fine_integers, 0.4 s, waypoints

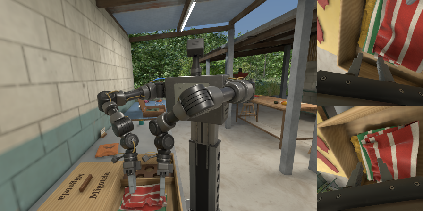R 551 -100 114, 30 32 -90, -75 -51 -43, 37. L 493 18 112, 41 17 -90, -75 -50 -43, 36. Base. Camera 949 352 602, -80 -57 -19, -57 82 -5
55102,-10028,11370,-23981,12416,-1787,3664,49342,1823,11242,-24238,13210,-4032,3625,0,0,0

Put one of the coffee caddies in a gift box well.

53732,-12234,19636,-25958,13644,-709,3659,46214,858,19644,-26180,14113,-2264,3619,2,0,-3
